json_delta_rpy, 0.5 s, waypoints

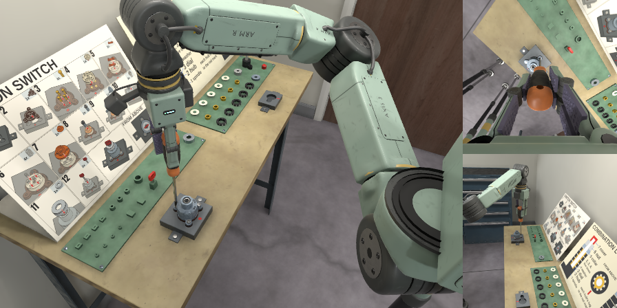R 639 -25 1019, 0 0 -100, 75 -66 0, 30. Base. Camera 359 332 1457, 28 -65 -71, -90 -43 4

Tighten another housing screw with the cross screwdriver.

{"arm": {"position": {"x": -0.3, "y": -1.3, "z": -0.2}, "rotation": {"roll": 0.0, "pitch": -0.1, "yaw": 68.8}, "grip": 0.18}, "base": {"forward": 0.0, "left": 0.2, "turn_left": 0.0}}
